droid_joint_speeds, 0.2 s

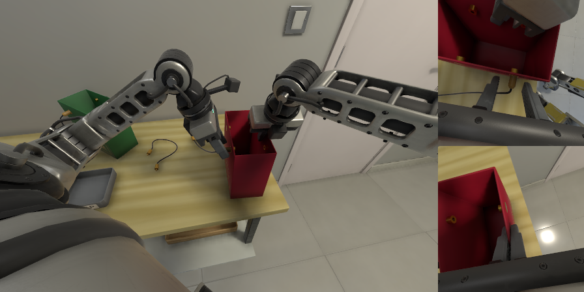R joints 91 -3 -91 76 -105 71 44, 487 144 159, 32 25 -91, 62 -79 0, 3. L joints 33 56 -19 131 -102 97 1, 377 209 172, 26 -33 -91, -79 -62 0, 40. Torso joints 415. Base. Head 33 44. Camera 109 45 473, 61 40 -69, 55 -84 0

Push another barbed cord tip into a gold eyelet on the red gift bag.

[0.00, 0.00, 0.00, 0.00, 0.00, 0.00, 0.00, 1.00, -0.24, 0.33, 0.37, 0.04, 0.28, -0.09, -0.12, 0.63, 0.000, 0.000, 0.000, 0.00, 0.00, 0.00]
